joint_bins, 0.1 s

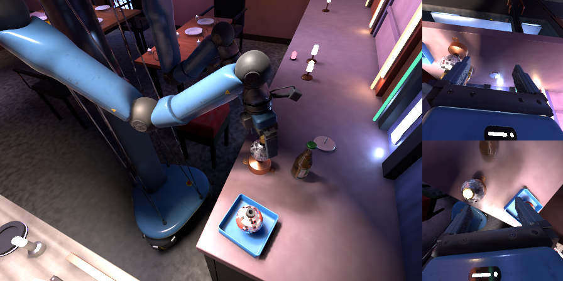R joints -29 37 87 0 -111 155, 590 68 214, 20 11 -97, 80 -60 9, 94. L joints 8 -7 143 0 -113 0, 406 262 183, 39 6 -92, -14 99 0, 94. Torso joints 800. Base. Camera 733 -319 659, -44 50 -74, 79 61 -5

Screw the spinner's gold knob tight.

131 125 134 128 131 127 255 128 128 128 128 128 128 254 128 128 128 128
